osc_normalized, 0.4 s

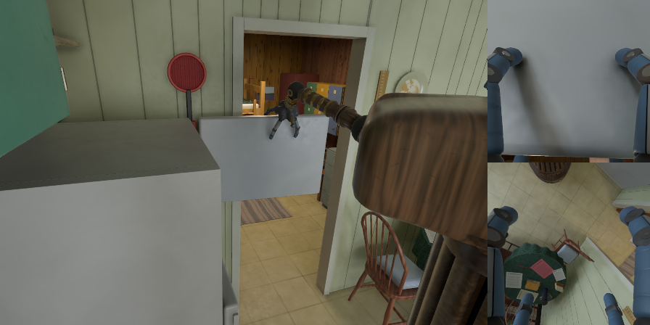R 634 -96 1860, 2 14 -99, 83 55 10, 195, tips 0 -110 179, 109 0 179, 0 109 179, -109 0 179. L 879 783 1594, 51 41 -76, -86 18 -48, 185, tips 0 102 179, 103 0 179, 0 -102 179, -102 0 179. Camera -536 301 1917, 84 42 -35, 46 -89 2

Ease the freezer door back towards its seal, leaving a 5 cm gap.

[0.001, 0.003, 0.000, 0.000, 0.000, 0.000, -1.00, 0.000, 0.000, 0.000, 0.000, 0.000, 0.000, 0.000, 0.000, 0.000, 0.000, 0.000, 0.000, -0.056, -0.049, -0.005, 0.008, 0.026, -0.033, -0.89, 0.000, 0.000, 0.000, 0.000, 0.000, 0.000, 0.000, 0.000, 0.000, 0.000, 0.000, 0.000]
